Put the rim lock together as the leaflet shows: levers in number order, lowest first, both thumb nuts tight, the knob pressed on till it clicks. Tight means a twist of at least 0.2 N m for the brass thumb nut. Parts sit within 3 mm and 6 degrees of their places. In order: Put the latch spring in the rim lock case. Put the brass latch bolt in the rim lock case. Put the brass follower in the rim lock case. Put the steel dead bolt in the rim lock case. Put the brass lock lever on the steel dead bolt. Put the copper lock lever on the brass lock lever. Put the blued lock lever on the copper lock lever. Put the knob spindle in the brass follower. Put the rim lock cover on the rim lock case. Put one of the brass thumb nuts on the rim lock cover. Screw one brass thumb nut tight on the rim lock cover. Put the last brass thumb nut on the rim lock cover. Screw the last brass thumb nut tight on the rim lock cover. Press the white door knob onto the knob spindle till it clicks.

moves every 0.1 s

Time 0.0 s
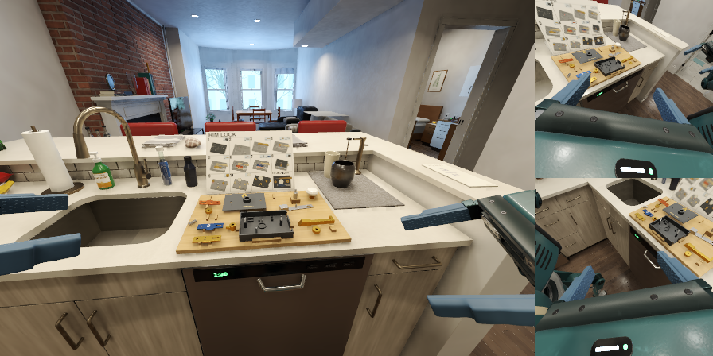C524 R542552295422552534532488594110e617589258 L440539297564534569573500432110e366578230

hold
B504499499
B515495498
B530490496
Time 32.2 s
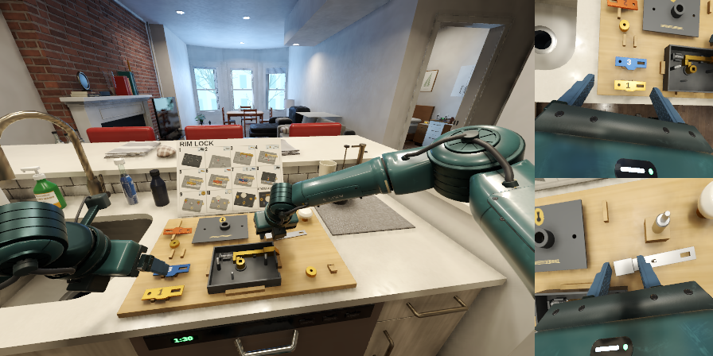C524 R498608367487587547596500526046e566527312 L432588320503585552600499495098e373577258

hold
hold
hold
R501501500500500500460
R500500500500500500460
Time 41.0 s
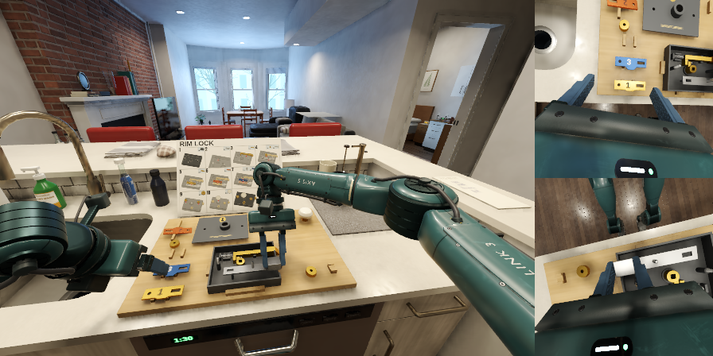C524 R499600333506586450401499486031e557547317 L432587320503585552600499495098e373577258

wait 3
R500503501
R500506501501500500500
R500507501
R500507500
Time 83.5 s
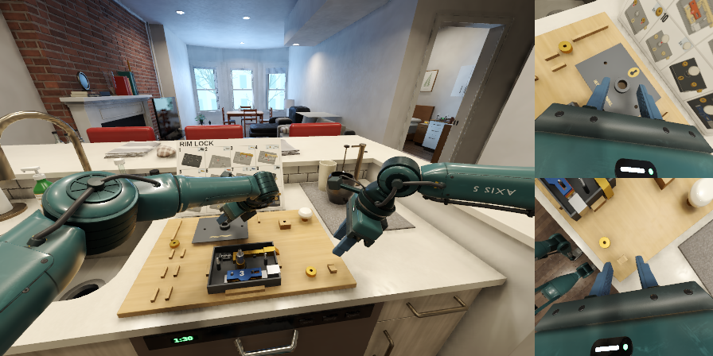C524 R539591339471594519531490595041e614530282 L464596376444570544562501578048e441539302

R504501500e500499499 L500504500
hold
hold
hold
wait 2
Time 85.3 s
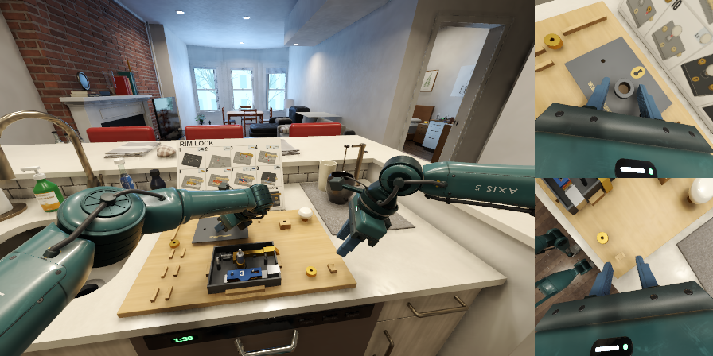C524 R540591339472594519529490595041e614529282 L461605378444570544563501578048e441545303

L499500500500500500460
L500500500500500500460
L501500500500500500462
hold
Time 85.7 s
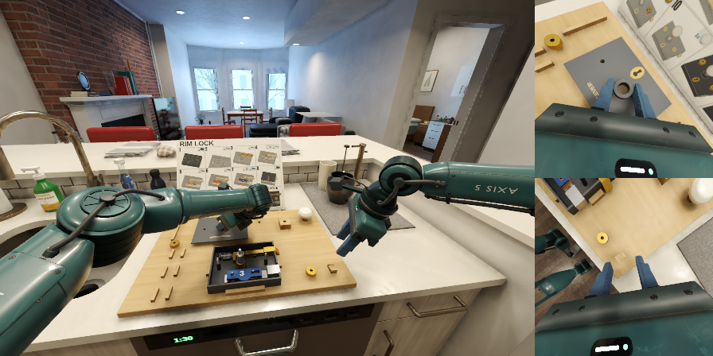C524 R540591339472594519529490595041e614529282 L461605378444570544563501578034e441545303

hold
L500494499
L500482499
L500470500
L501463500
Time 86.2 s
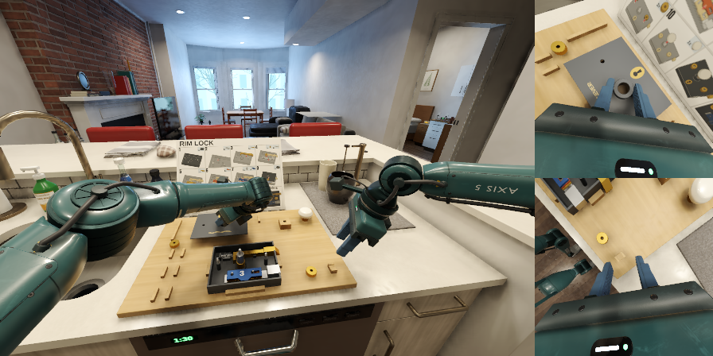C524 R540591339472594519529490595041e614529281 L461599378444570544563501578034e440541302

L501465499501503500500e494477497
L502469499501507500500e489476496
L502477498500511500500e484479495
L504485496500515500500
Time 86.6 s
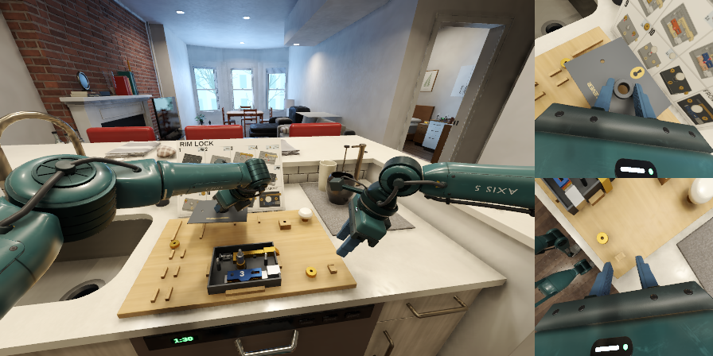C524 R540591339472594519529490595041e614530281 L462588378448570548568501573034e435532301

L504491495501518501500
L505494495501518501500
L505496495500518500500
L506497495500518500500
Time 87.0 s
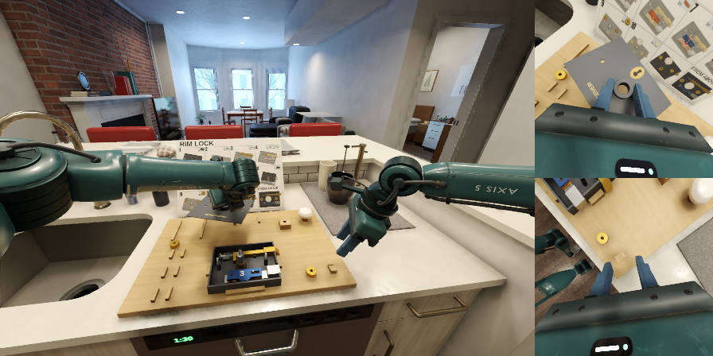C524 R540591339472594519529490595041e614530281 L464585375464570561587501549034e424527298

L505497495501518500500
L505498495501519500500
L505498494500519500500
L506498494500518500500
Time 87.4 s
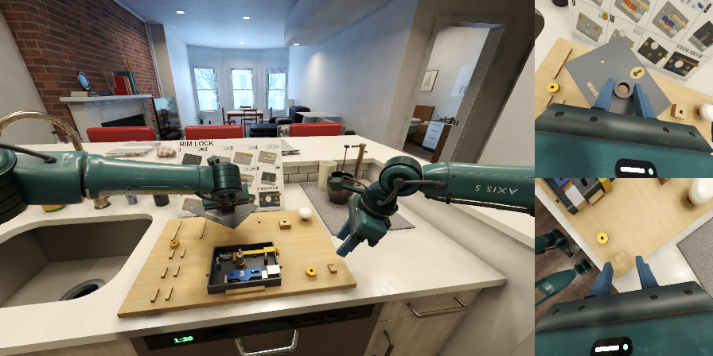C524 R540591339472594519529490595041e614530281 L466584373484571569597501523034e414526295

L506498494501518500500
L506498493501518500500
L505498493500518501500e482499491
L505498493500518501500e483499491
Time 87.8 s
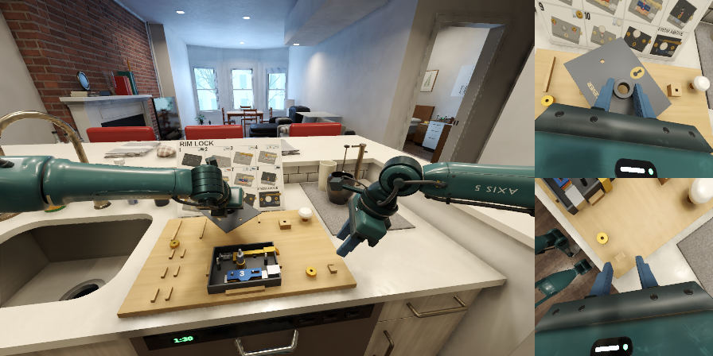C524 R540591339472594519529490595041e614530281 L469584370503571571600501495034e406526291

L505498493501519500500e483501491
L506498492501519500500e483502491
L505498492501518500500e485503492
L505498492500518500500e487501492
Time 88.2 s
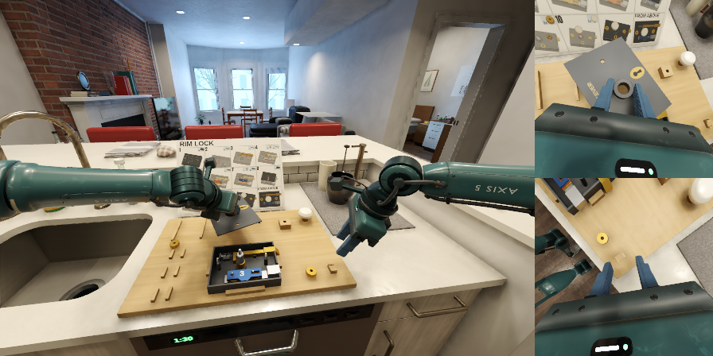C524 R540591339472594519529490595041e614530281 L471584367523571567594501466034e398528288

R501500500 L505499492500518500500e488503493
L505498492501518500500e489504494
L505498491501519500500e489506494
L505498491500519500500e491509496
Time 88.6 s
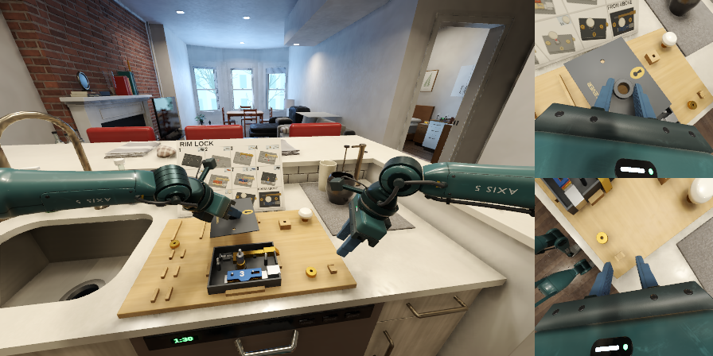C524 R540591339472594519529490595041e614530281 L474584363541571557581500441034e393530285

L504499491500518500500e491512497
L504498491501518500500e492514498
L503499491501519500500e493517499
L504499490501519500500
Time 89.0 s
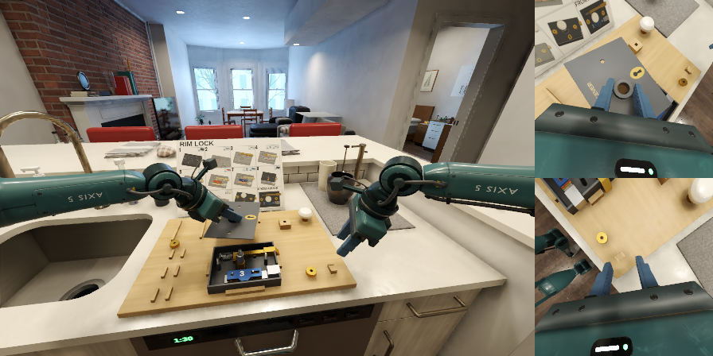C524 R540591339472594519529490595041e614530281 L475584359556571543561499421034e390536284

L503499491501519500500
L503499490501519500500
L504499490501519500500
L504499490501518500500
